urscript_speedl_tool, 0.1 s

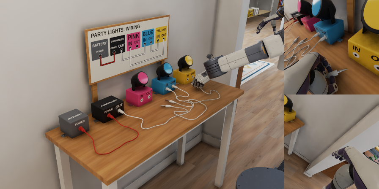R 847 408 1854, 0 100 0, -74 0 67, 96, tips 15 -12 123, 21 106 124, 4 106 125, -13 107 122, -28 104 102. L 360 707 1617, -12 93 35, 91 -3 40, 1, tips 18 -34 105, 19 -57 107, 6 -43 69, -10 -40 62, -21 -39 56. Base. Camera 1519, 0 43 90, 100 -1 0

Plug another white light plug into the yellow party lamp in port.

speedl(in_tool([0.000, 0.000, 0.000, 0.00, 0.00, 0.00]), a=5) # right
rq_move(0) # right
set_thumb([0.000, 0.000, 0.000]) # right
set_index([0.000, 0.000, 0.000]) # right
set_middle([0.000, 0.000, 0.000]) # right
set_ring([0.000, 0.000, 0.000]) # right
set_little([0.000, 0.000, 0.000]) # right
speedl(in_tool([0.033, 0.011, -0.026, 0.23, 0.01, -0.61]), a=5) # left
rq_move(255) # left
set_thumb([0.000, 0.000, 0.000]) # left
set_index([0.000, -0.011, 0.004]) # left
set_middle([0.000, 0.000, -0.011]) # left
set_ring([0.000, 0.000, 0.000]) # left
set_little([0.000, 0.000, 0.000]) # left
set_base([0.000, 0.000, 0.00])
